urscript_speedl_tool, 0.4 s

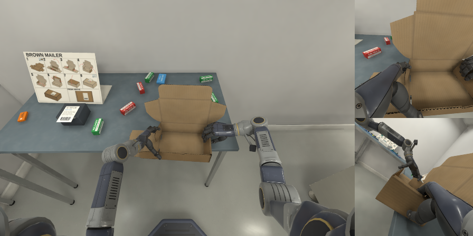R 149 644 394, -52 86 4, -85 -52 6, 22, tips 15 26 125, 21 61 126, 4 64 125, -13 62 122, -28 66 109. L -83 627 371, 65 75 10, 15 0 -99, 96, tips 14 30 112, 23 -121 115, 2 -123 115, -12 -122 112, -28 -118 91. Base. Head 0 50. Camera 691, 0 77 64, 100 0 0

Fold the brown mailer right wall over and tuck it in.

speedl(in_tool([0.000, -0.002, -0.004, 0.00, 0.00, 0.00]), a=5) # right
rq_move(255) # right
set_thumb([0.011, 0.085, -0.035]) # right
set_index([-0.002, -0.031, -0.017]) # right
set_middle([0.002, -0.021, -0.007]) # right
set_ring([0.002, -0.011, -0.002]) # right
set_little([-0.001, -0.003, 0.000]) # right
speedl(in_tool([0.000, 0.000, 0.000, 0.00, 0.00, 0.00]), a=5) # left
rq_move(1) # left
set_thumb([0.002, -0.010, 0.006]) # left
set_index([0.048, 0.042, 0.044]) # left
set_middle([-0.030, -0.064, -0.006]) # left
set_ring([0.000, 0.015, 0.010]) # left
set_little([-0.001, 0.014, 0.012]) # left
set_base([0.000, 0.000, 0.000])
set_head([0.00, 0.00])
